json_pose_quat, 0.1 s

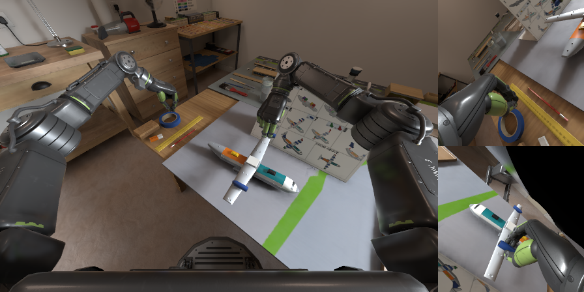R 498 -189 147, 0 -2 -100, -85 53 -2, 12, tips 15 33 124, 24 60 125, 6 60 125, -10 42 56, -22 42 51. L 647 209 151, 1 -1 -100, -52 85 -1, 0, tips 15 -42 124, 24 -50 125, 6 -50 125, -10 -42 60, -21 -40 55. Base. Head 0 49. Camera 101 0 532, 65 0 -76, 0 -100 0
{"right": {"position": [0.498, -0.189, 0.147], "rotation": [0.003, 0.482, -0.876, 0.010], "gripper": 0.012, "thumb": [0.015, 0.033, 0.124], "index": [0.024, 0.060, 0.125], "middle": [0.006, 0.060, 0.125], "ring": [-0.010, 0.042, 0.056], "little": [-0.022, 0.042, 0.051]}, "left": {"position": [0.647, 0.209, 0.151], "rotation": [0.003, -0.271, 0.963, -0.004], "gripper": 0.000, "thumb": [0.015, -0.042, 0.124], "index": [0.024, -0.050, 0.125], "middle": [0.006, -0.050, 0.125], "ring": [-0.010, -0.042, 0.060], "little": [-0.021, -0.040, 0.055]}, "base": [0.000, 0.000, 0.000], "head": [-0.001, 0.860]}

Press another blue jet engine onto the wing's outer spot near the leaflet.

{"right": {"position": [0.499, -0.189, 0.142], "gripper": 0.000, "thumb": [0.017, 0.046, 0.120], "index": [0.023, 0.053, 0.123], "middle": [0.006, 0.055, 0.123], "ring": [-0.010, 0.042, 0.057]}, "left": {"position": [0.643, 0.206, 0.151], "rotation": [0.003, -0.265, 0.964, -0.004], "thumb": [0.016, -0.044, 0.124], "index": [0.024, -0.049, 0.125], "middle": [0.006, -0.049, 0.125], "little": [-0.021, -0.041, 0.055]}}
